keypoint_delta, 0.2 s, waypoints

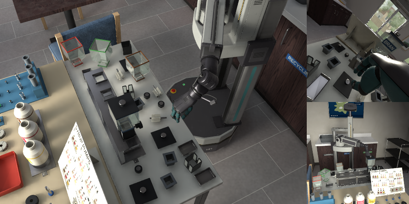R 118 1126 748, -10 99 -5, -88 -11 -46, 19, tips 15 31 122, 23 65 123, 6 65 123, -9 32 78, -18 32 70. Base. Camera 1322, -1 80 60, 100 1 0

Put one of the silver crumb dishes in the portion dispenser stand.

R580616459498500499506502503t500500500i500500500m500501500r500500499l500500501
